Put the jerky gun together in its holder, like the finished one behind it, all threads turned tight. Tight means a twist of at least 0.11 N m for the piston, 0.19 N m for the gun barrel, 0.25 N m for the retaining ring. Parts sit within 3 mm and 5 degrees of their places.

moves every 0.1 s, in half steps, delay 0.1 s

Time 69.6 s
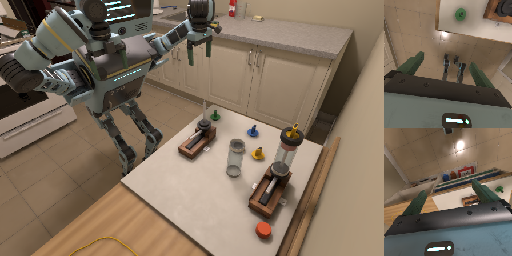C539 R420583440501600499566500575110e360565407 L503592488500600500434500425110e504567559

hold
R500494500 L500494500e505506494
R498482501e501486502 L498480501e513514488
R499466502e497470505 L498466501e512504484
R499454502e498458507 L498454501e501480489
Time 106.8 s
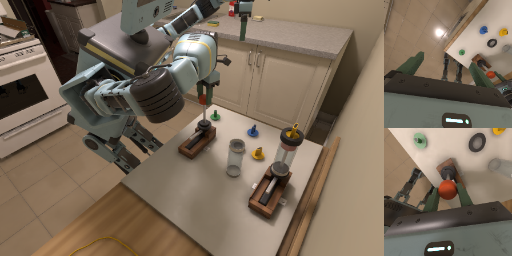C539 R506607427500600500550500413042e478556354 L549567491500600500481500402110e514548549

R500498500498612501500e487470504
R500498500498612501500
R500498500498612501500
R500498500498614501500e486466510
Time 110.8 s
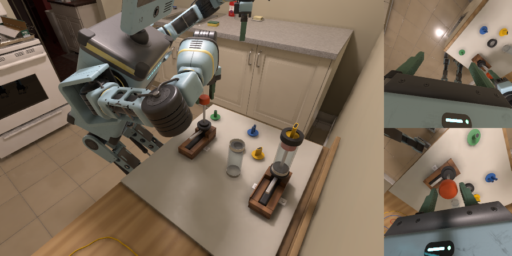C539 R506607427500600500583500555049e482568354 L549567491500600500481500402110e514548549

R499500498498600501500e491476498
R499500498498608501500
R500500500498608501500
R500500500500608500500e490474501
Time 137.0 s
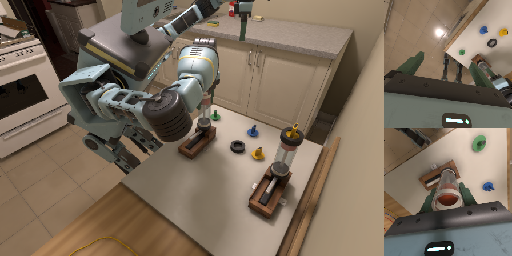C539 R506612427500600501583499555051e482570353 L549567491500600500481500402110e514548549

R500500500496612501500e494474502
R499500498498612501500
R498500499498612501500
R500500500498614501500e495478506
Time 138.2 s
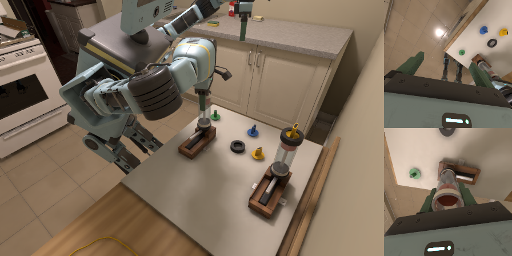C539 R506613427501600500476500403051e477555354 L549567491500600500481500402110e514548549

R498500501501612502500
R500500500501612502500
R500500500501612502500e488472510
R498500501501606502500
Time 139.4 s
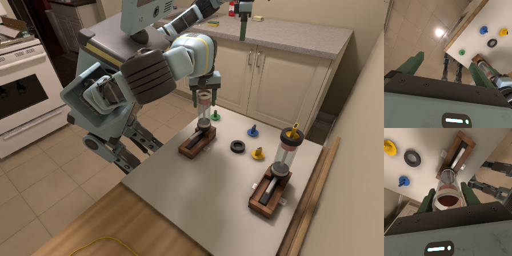C539 R506613427500600499402500478064e474547357 L549567491500600500481500402110e514548549

R500500500500388500500
R500500500500388500500e509522495
R500500500500388500500
R500500500502390499500
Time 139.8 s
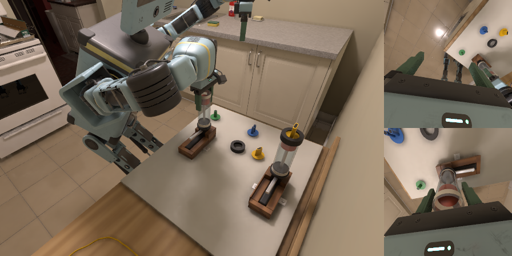C539 R506613427500600500450500414064e477554355 L549568491500600500481500402110e514548549

R500500500502390499500
R500502500500388500500e510524497
R500502500500388500500
R500500500500388500500e508522498
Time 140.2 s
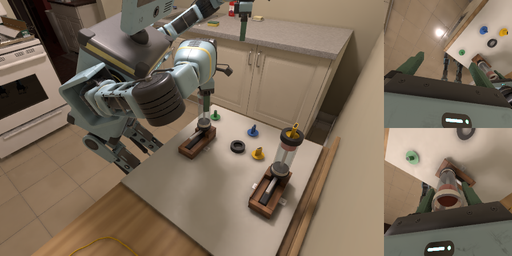C539 R506613427500600500529500404064e479559354 L549567491500600500481500402110e514548549

R499500498500390500500
R500500500501390502500e506516498
R500500500502388501500
R500500500502388499500
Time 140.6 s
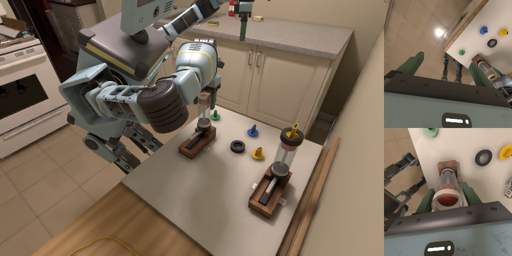C539 R506613427500600500590500456064e480564353 L549567491500600500481500402110e514548549

R500500500500390500500
R500500500500390500500e507518502
R500502500501390502500
R500500500500388500500
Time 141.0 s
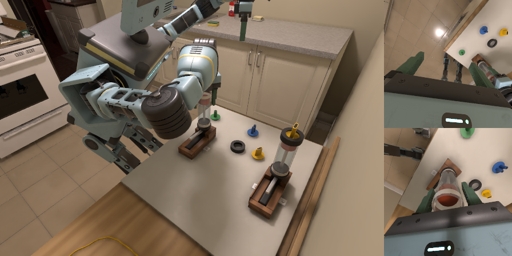C539 R506613427500600500593500536064e482569353 L549568491500600500481500402110e514548549

R500500500502388499500e504516501
R500500500501404502477
R500500500500480500500
R500502500500562500500
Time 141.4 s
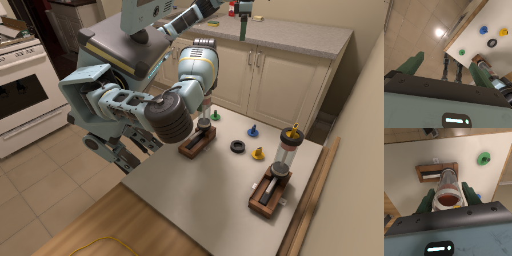C539 R506613427500600500541500591064e483572354 L549567491500600500481500402110e514548549

R500500500500604500500e493480498
R500500500500610500500
R499500498498610501500
R500500500498612501500e494476502
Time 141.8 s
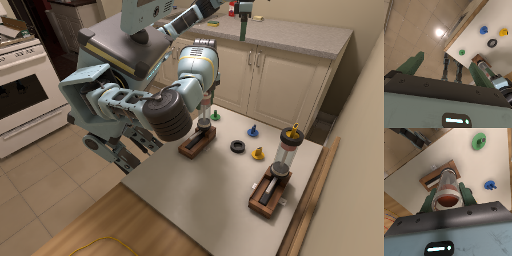C539 R506613427500600501585500552051e482570353 L549568491500600500481500402110e514548549

R500500500498612501500
R499500498498610501500
R499500498498610501500e492476502
R500500500496612501500
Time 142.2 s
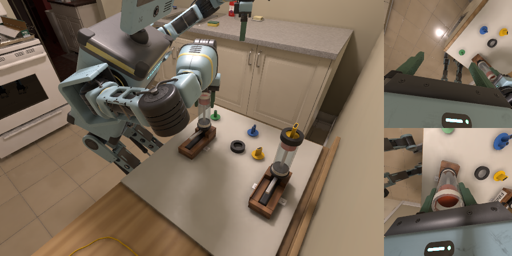C539 R506613427500600501599500483051e480566353 L549567491500600500481500402110e514548549

R498498501496612501500
R498498499498612501500
R499498498499612502500e490472503
R500498500499610502500
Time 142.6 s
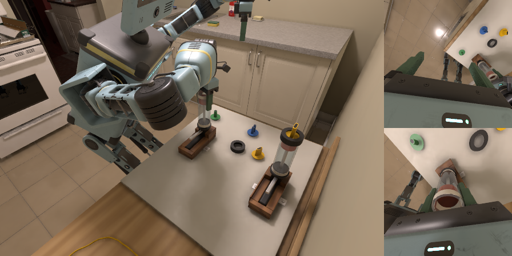C539 R506613427501600500545500411051e479561353 L549567491500600500481500402110e514548549

R498498501498610501500
R498498501498610501500
R500498500499612502500e492472509
R500498500499612502500
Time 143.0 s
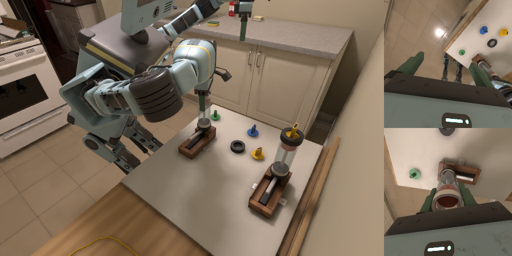C539 R506613427501600500466501406051e477556354 L549568491500600500481500402110e514548549

R498498501499612502500
R498498501498612501500e488468510
R498498501499610502500
R498496501499602502500
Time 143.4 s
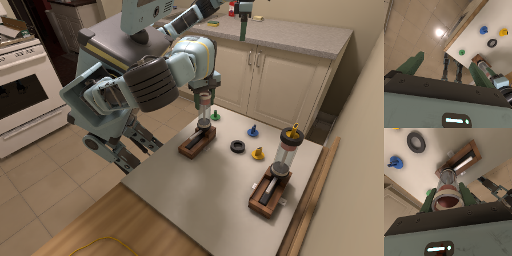C539 R506614427501600500412501452051e475550356 L549568491500600500481500402110e514548549

R498496501501566502500
hold
R498498501501506502500
hold
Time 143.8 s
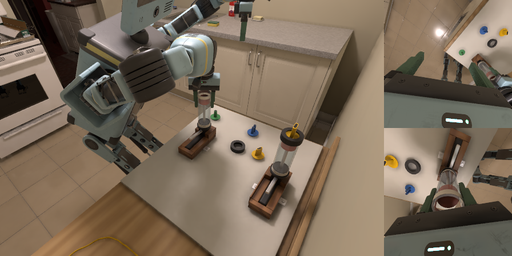C539 R506614426501600500400501509051e473546357 L549568491500600500481500402110e514548549

hold
R498498501501464502513
R500498500501428502500e507516496
R500498500501414502500
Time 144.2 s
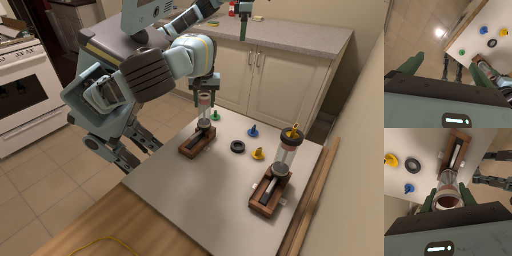C539 R506614427501600500400501500051e474547357 L549567491500600500481500402110e514548549

R500500500501414502500
R500500500501414502500
R500500500500414500500
R500500500502412499500e504516493
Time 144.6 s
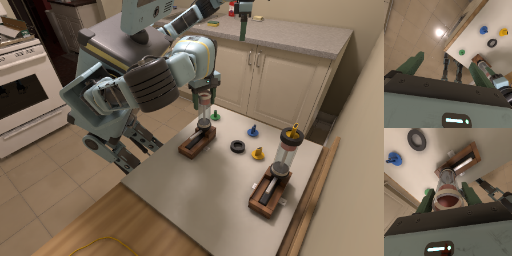C539 R506613427500600500420500440064e476552355 L549567491500600500481500402110e514548549

R500500500502424499477
R500500500500484500500
R500502500498550501500
R500500500498582501500
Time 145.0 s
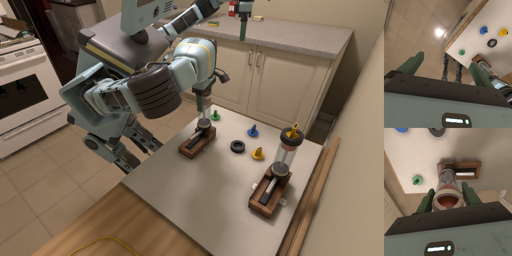C539 R506613427500600500452500412064e477554355 L549567491500600500481500402110e514548549

R500500500500586500500
R500500500500586500500e489476505
R500500500498586501500
R498500501498588501500
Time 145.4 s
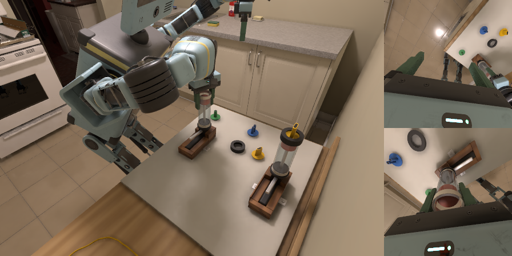C539 R506613427500600500410500456051e475550355 L549568491500600500481500402110e514548549

R498500499498582501500
R499500498499554502500
R499500498499524502500
hold
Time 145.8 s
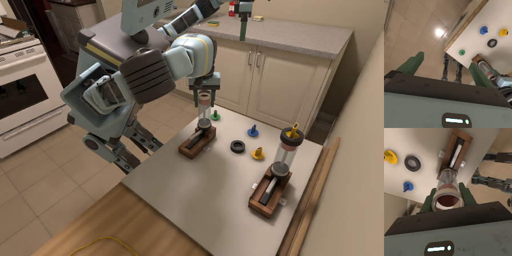C539 R506613427501600500400501505051e474547357 L549568491500600500481500402110e514548549

hold
R498498499499504502519
R498496499
hold
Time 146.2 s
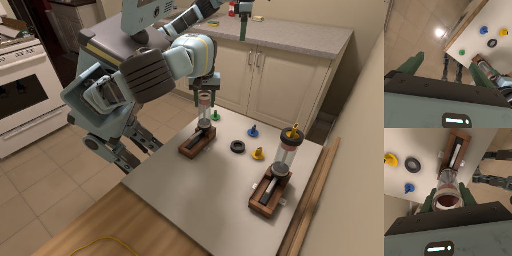C539 R506613427501600500400500508056e473546357 L549568491500600500481500402110e514548549

R500490500
R500460500
R500428500
R500412500e477464507
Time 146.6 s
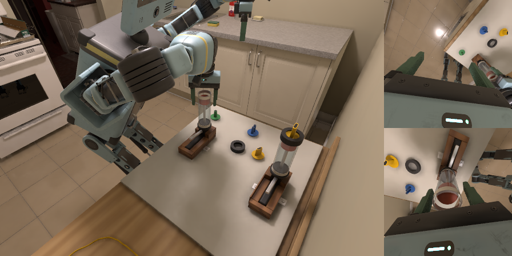C539 R506609427500600500400500509070e473545357 L549568491500600500481500402110e514548549

R500416500e483472507
R500448500e495490504
R500482500
hold
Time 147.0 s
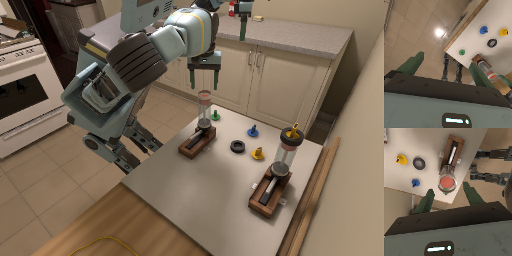C539 R506594427500600500400500509070e469540358 L549567491500600500481500402110e514548549

hold
R534484482500472500474
R570470463500442500500
R592478452502432499500
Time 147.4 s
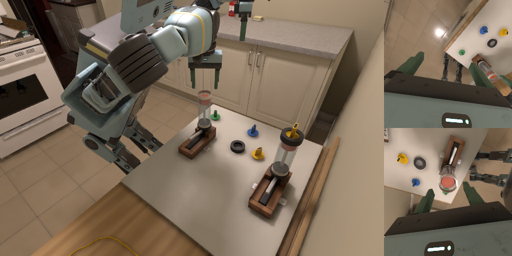C539 R508592425500600500400500501067e470541358 L549567491500600500481500402110e514548549

R596492451502430499500
R596502449500430500500
R594508450499430498500
R589528453499430498500
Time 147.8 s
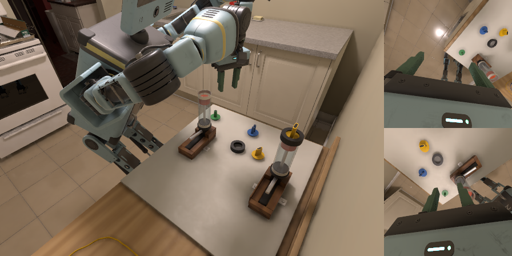C539 R528588415499600501412500452044e477549359 L549567491500600500481500402110e514548549

R583548457499432498500e532538516
R574568462499432498500e529542513
R563582467499430498500e525548507
R551594475499430498500
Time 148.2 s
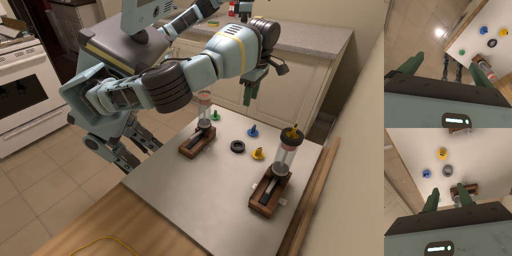C539 R546597405499600500446500416044e483557362 L549568491500600500481500402110e514548549

R540598480501430498500
R530602483501430498500
R525606486499432498500
R520606490500432500500
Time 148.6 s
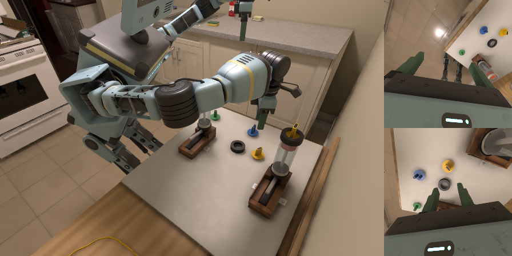C539 R555618400500600500496500400044e488569362 L549567491500600500481500402110e514548549

R514600492500436500500
R509562495499458498500
R504520499
hold
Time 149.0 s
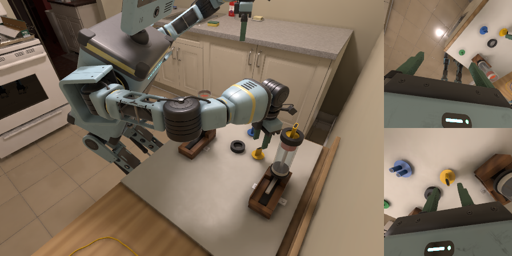C539 R558638398500600499537500407044e490580362 L549568491500600500481500402110e514548549

R498500501
hold
R500504500
R501528502502498501500
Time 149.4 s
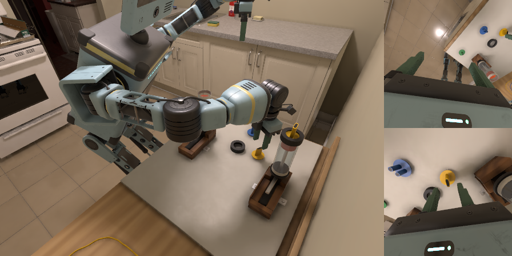C539 R558638398500600499538499408044e490580362 L549567491500600500481500402110e514548549

R501554504
R501564504500498500500
R501554502500498500491
R500534500500498500500
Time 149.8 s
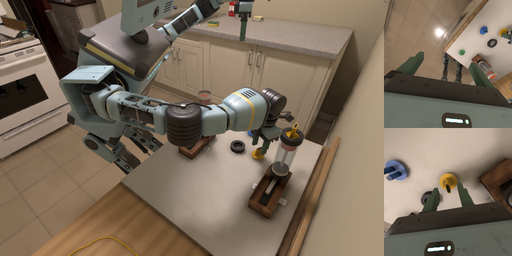C539 R559647399500600500540500408044e490585362 L549568491500600500481500402110e514548549

R500516500500498500460
R500506500
R500504500
hold
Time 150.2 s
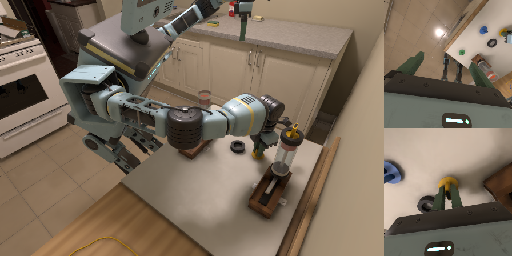C539 R559652399500600500541501409009e491587363 L549567491500600500481500402110e514548549

hold
R500458500500496500500e500472500
R500414500500490500500
R499390502500486500500
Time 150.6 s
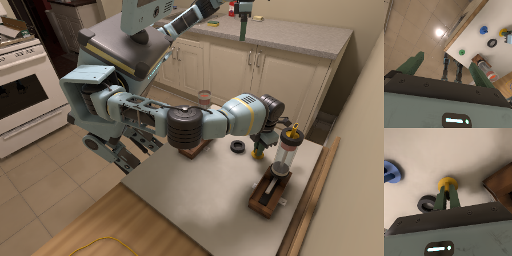C539 R558649399499600500542500409009e491585363 L549568491500600500481500402110e514548549

R493396504500486500500
R493394504500486500500
R491394505500486500500
R488394508500486500500
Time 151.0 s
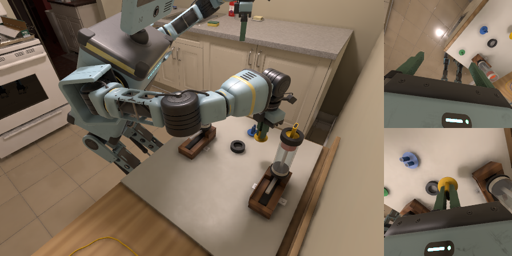C539 R558629400500600500550500413009e489574362 L549568491500600500481500402110e514548549

R482396509501488502500
R477400513501488502500
R469402515500486500500
R458408521500486500500e482450501
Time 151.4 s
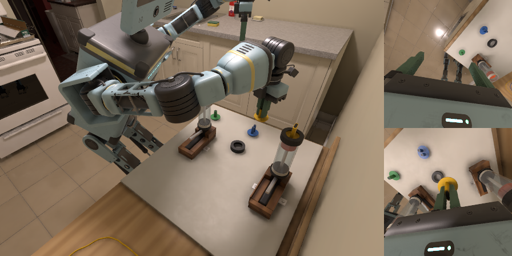C539 R554603402500600500559500419009e488564364 L549567491500600500481500402110e514548549

R447418526500488500500e478452496
R431436537500488500500e475466486
R419458542500486500500e475476480
R413480544501486502500e477484478
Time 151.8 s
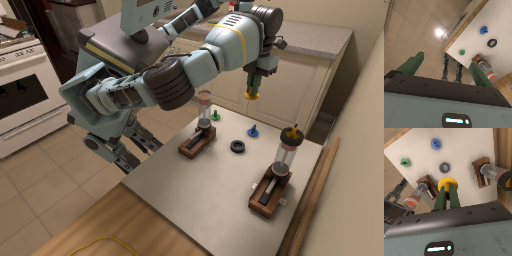C539 R542586408501600500567499425009e483554363 L549567491500600500481500402110e514548549

R407492546501486502500e476488476
R406500548501488502500e479490479
R406500548502488501500
R408500548502486501500
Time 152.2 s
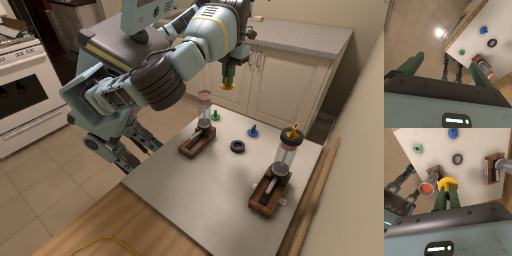C539 R523583418500600499574499433009e478551358 L549567491500600500481500402110e514548549

R413502546501488502500
R446502530501492502500
R481500512
hold
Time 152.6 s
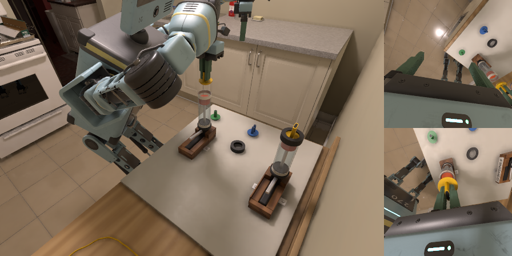C539 R506583426500600500579500439009e476549358 L549567491500600500481500402110e514548549

hold
hold
hold
R500530500
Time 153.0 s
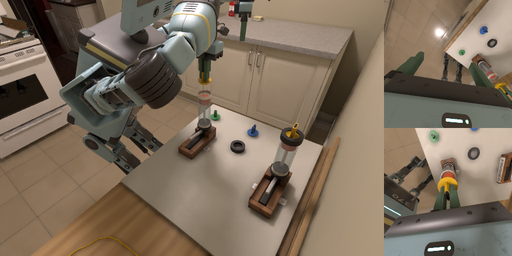C539 R506583427499600500579501439009e476549358 L549568491500600500481500402110e514548549

R501558498
R501556498e503520489
R499536498
R498522501499500498500
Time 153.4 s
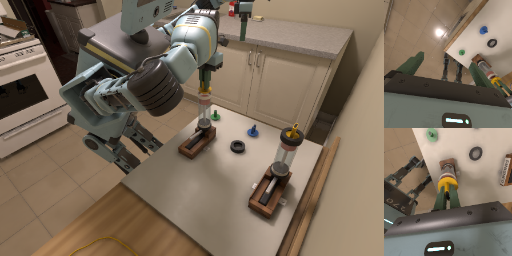C539 R506592426499600500579501439009e477553356 L549568491500600500481500402110e514548549

R500518500
R500514500
R500510500
R500506500
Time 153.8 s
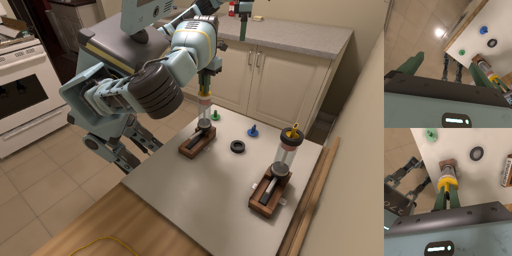C539 R506596426500600500579500439009e477554355 L549567491500600500481500402110e514548549

hold
hold
R500504500500500500527
R500502500
hold
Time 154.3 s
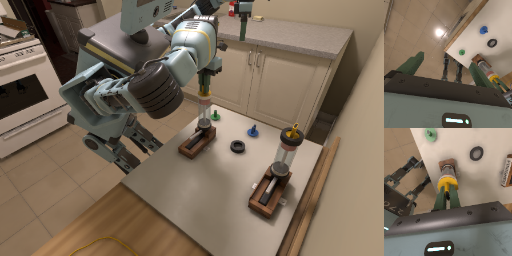C539 R506596426500600500579500439009e477554355 L549567491500600500481500402110e514548549

R500492500
R500472500
R500452500
R501442502
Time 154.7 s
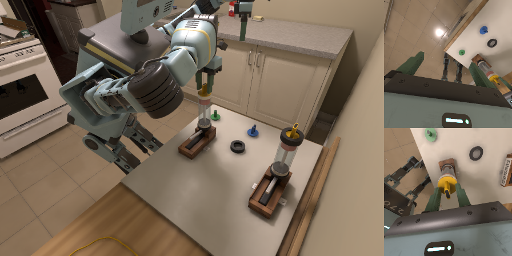C539 R506596426500600500579500439036e477554355 L549567491500600500481500402110e514548549

R501446502
R500466500
hold
hold
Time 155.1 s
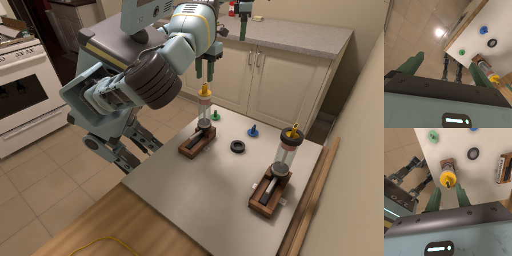C539 R506584426500600500579500439036e476549357 L549567491500600500481500402110e514548549

hold
hold
R537484483501488502540
R573470466502476501540e509504508
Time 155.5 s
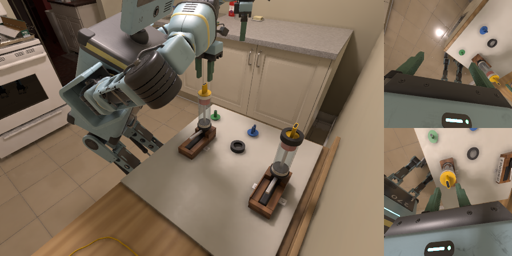C539 R507583426500600500580499440036e476549357 L549567491500600500481500402110e514548549

R593478456502470499540e512506511
R593496456500470500535e510502514
R581532462500470500500e513512509
R566564470499470498500e516532497
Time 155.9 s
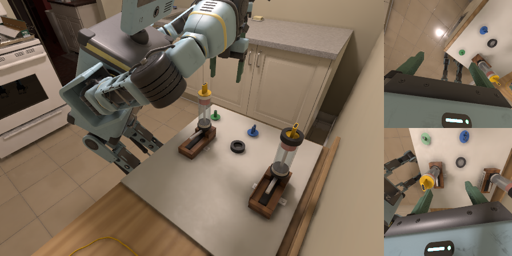C539 R526580417499600501591501458085e479550360 L549568491500600500481500402110e514548549

R550590477499468498500e518548489
R535598484499470498500
R524604489500470500500
R518604491500470500500
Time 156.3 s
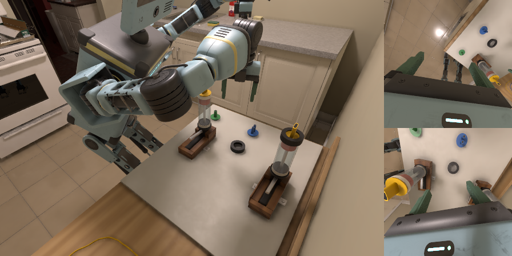C539 R535599412500600500598500480086e482559358 L549567491500600500481500402110e514548549

R515604494500470500500
R513604494499470498500
R511606495499470498500e506548492
R509604495502472499500e504552493
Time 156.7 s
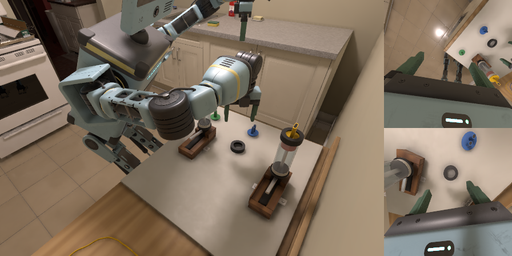C539 R539622411500600500600500503086e484571356 L549568491500600500481500402110e514548549

R507606496502472499500e505560494
R507598496500472500500e503560497
R503560497500482500500e502534499
R500522500
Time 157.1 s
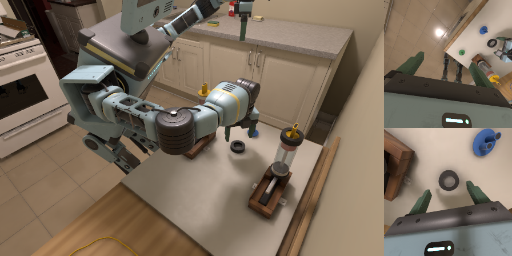C539 R540643410499600500597500523086e485583355 L549567491500600500481500402110e514548549

hold
R500498500
hold
hold
hold
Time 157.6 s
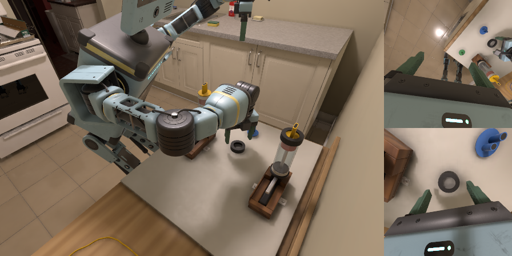C539 R540644410500600500597500524086e485585355 L549567491500600500481500402110e514548549

R502498499
hold
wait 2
R500524500
R502548499
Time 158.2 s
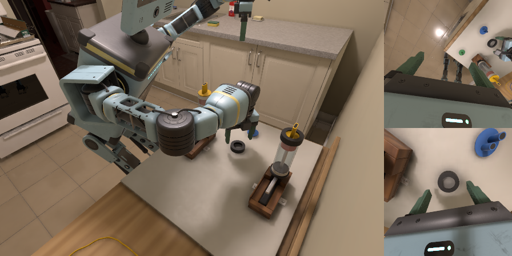C539 R540644410500600500597500524086e486585355 L549567491500600500481500402110e514548549

R502556499
R502544499499500498491
R498528501
R498512501500500500466
